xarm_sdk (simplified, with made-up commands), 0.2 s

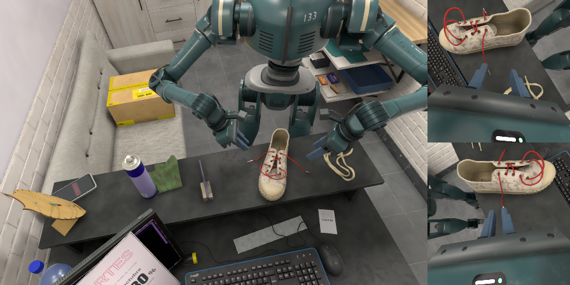R 421 -99 84, -5 55 -83, 100 10 0, 14. L 419 121 87, -6 -49 -87, -92 37 -15, 49. Base. Camera 951 -30 785, -59 -19 -79, -20 98 -9
right.set_servo_cartesian([420.9, -99.2, 83.6, 179.9, -33.7, 95.7])
right.set_gripper_position(109)
left.set_servo_cartesian([419.3, 121.1, 86.5, -170.4, -27.9, -116.6])
left.set_gripper_position(378)
base.move(0.0, 0.0, 0.0)

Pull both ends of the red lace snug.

right.set_servo_cartesian([420.7, -98.0, 83.4, 180.1, -33.5, 95.6])
left.set_servo_cartesian([400.4, 113.0, 92.7, -167.0, -17.2, -131.0])
left.set_gripper_position(652)
